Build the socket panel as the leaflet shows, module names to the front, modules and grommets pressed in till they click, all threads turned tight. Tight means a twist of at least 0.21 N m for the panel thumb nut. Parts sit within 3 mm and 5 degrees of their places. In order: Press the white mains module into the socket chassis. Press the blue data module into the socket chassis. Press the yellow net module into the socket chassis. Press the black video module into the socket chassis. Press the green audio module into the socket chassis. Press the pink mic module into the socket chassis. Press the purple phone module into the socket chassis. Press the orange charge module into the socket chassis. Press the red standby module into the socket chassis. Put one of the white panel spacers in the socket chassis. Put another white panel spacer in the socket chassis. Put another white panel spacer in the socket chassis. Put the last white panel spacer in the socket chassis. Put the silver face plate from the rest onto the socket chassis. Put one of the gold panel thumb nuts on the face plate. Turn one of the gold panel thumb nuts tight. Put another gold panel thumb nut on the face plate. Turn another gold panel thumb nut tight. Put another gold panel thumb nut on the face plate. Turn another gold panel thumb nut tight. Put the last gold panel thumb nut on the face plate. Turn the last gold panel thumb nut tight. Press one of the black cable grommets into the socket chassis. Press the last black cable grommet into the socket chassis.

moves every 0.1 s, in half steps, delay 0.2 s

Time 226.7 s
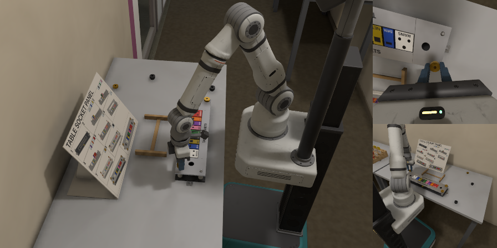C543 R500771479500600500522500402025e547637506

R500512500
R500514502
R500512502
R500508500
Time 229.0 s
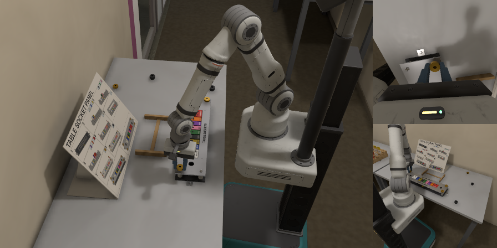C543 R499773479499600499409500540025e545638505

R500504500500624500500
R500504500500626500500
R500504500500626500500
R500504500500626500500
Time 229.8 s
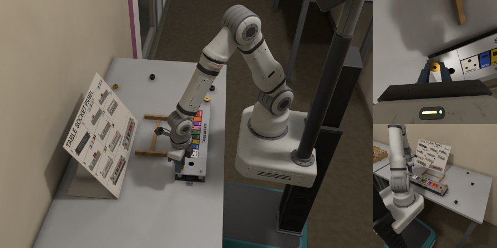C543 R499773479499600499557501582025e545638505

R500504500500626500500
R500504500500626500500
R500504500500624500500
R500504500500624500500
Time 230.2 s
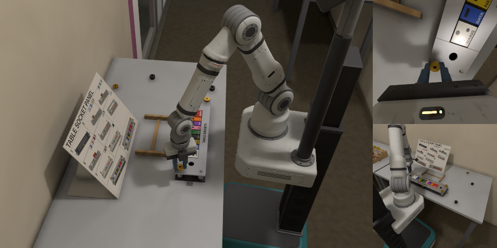C543 R499774479499600499600501507025e545638505

R500504500500610500510
R500504500500528500509
R500504500500436500500
R500502500500384500500
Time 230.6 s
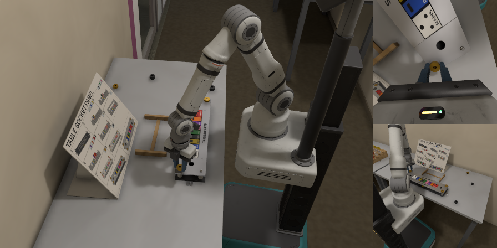C543 R499774479499600499575500434033e545638505

R500502500500374500500
R500502500500374500500
R500502500500374500500
R500502500500374500500
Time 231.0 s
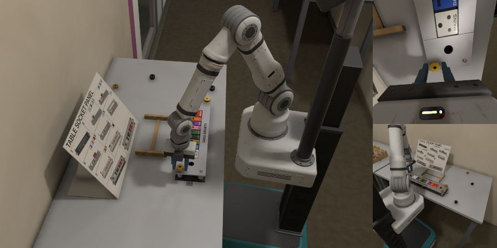C543 R499774479499600500600501506034e545638505

R500502500500374500500
R500502500500374500500
R500502500500374500500
R500502500500374500500
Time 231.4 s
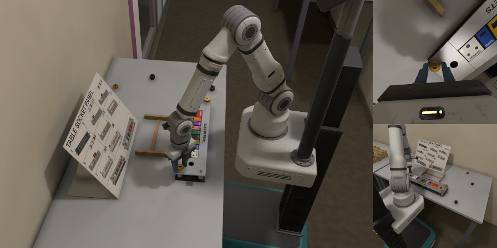C543 R499774479499600500558501582034e545638505

R500502500500374500500
R500502500500374500500
R500502500500374500500
R500502500500374500500
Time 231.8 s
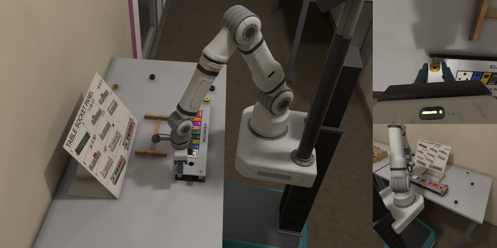C543 R499774479499600499473500596034e545638505

R500502500500374500500
R500502500500374500500
R500502500502374500500
R500502500502374500500
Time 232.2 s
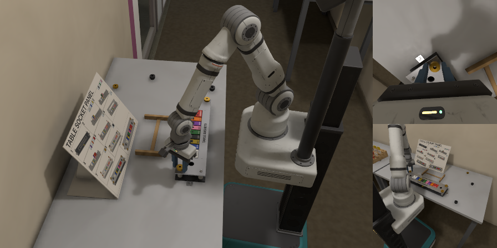C543 R499774479499600499408500539034e544638505

R500502500500374500500
R500502500500374500500
R500502502500374500500
R500502500500374500500
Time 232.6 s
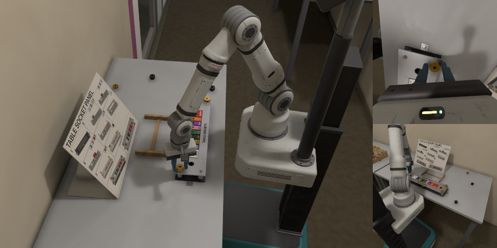C543 R499774479499600500412499453034e544639504

R500502500500374500500
R500502500500374500500
R500502500500382500500
R500502500500424500500
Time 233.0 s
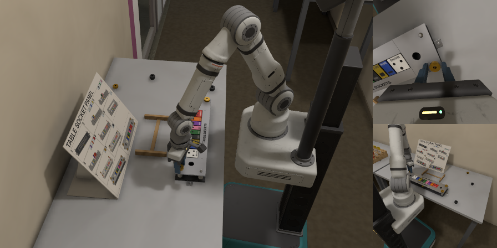C543 R499774479499600500482500402034e545638504

R500502500500470500500
hold
hold
R500502500500550500487
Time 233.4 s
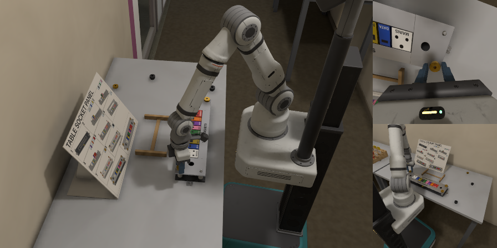C543 R499774479499600500526500404034e545638504

R500502500500598500500
R500502500500624500500
R500502500500626500500
R500502500500626500500
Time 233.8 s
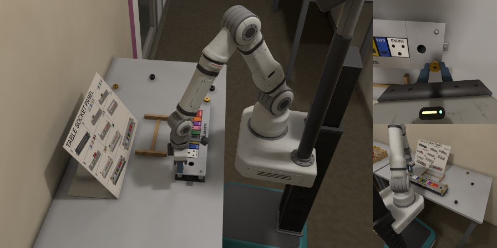C543 R499774479499600500483500401026e544639504

R500502500500626500500
R500502500500626500500
R500502500500626502500
R500502500500626502500
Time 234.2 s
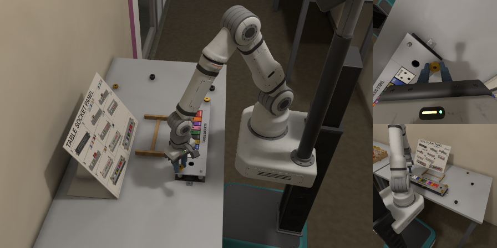C543 R499774479500600500413500451026e544639504

R500502500500626500500
R500502500500626500500
R500502500500626500500
R500502500500626500500
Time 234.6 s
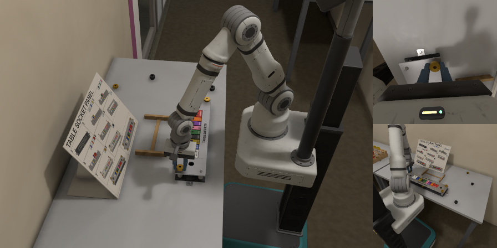C543 R499774479499600500407500537026e544639505

R500502500500626500500
R500502500500626500500
R500502500500628500500
R500502500500628500500
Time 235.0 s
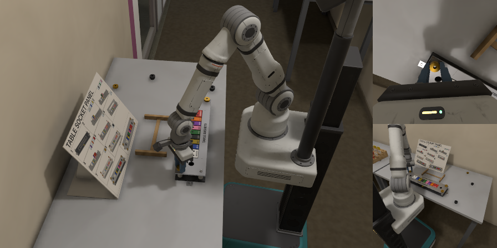C543 R499774479499600500471500596025e544639504

R500502500500626500500
R500502500500626500500
R500502500500626500500
R500502500500626502500
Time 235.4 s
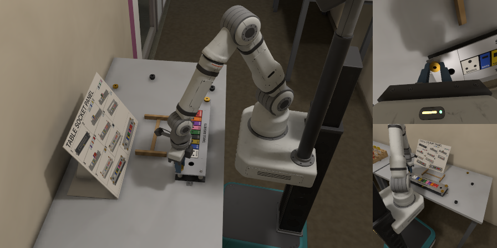C543 R499774479500600500556501583025e544639504

R500502500500626502500
R500502500500626500500
R500502500500626500500
R500502500500626500500
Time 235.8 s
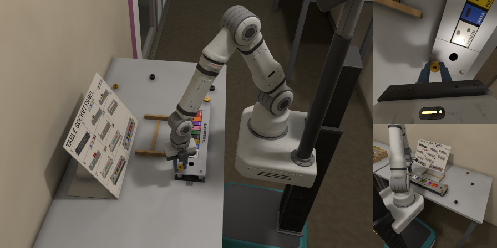C543 R499774479499600499600501508025e544639504

R500502500500610500510
R500502500500528500509
R500502500500436500500
R500502500500384500500
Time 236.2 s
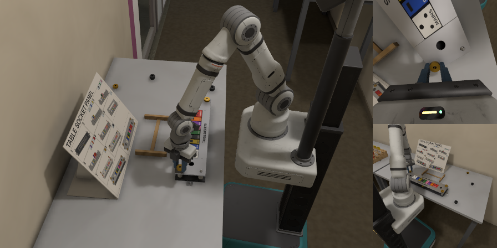C543 R499774479499600499576500435033e544639504

R500502500500374500500
R500502500500374500500
R500502500500374500500
R500502500500374500500
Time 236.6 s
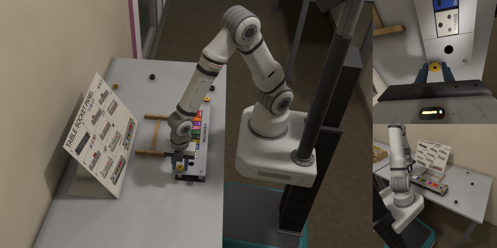C543 R499774479499600500600501507034e544639504

R500502500500374500500
R500502500500374500500
R500502500500374500500
R500502500500374500500
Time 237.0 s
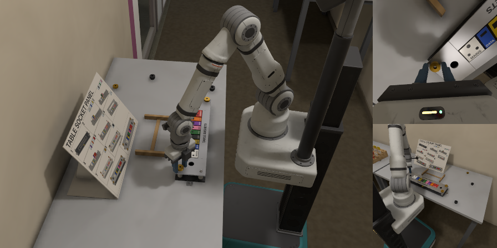C543 R499774479499600500558501582034e544639504

R500502502500374500500
R500502502500374500500
R502500500500374500500
R502500500500374500500
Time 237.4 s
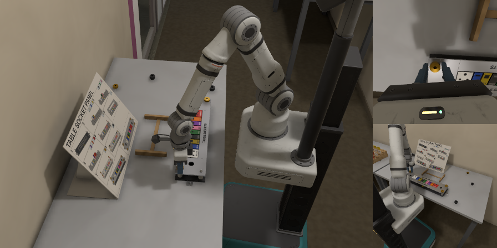C543 R499774479499600499472500596034e544639505

R500502500500374500500
R500504500502374500500
R500502500502374500500
R500502500500374500500
